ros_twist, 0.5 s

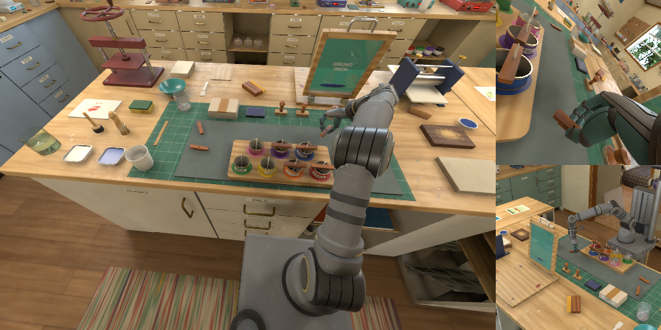R 578 -91 64, 0 0 -100, 66 75 0, 11, tips 13 27 104, 20 50 106, 5 52 105. Base. Head 6 54. Camera 13 166 573, 58 6 -81, 10 -99 0

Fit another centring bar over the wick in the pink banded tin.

twist: {linear: {x: -0.079, y: 0.200, z: 0.067}, angular: {x: -0.01, y: -0.01, z: -0.63}}
gripper: {position: 0.000}
thumb: {thumb_x: -0.001, thumb_y: -0.002, thumb_z: 0.002}
index: {index_x: 0.000, index_y: 0.000, index_z: 0.000}
middle: {middle_x: 0.000, middle_y: 0.002, middle_z: 0.002}
cmd_vel: {linear: {x: 0.000, y: 0.000}, angular: {z: 0.000}}
head: {pan: 0.00, tilt: 0.00}
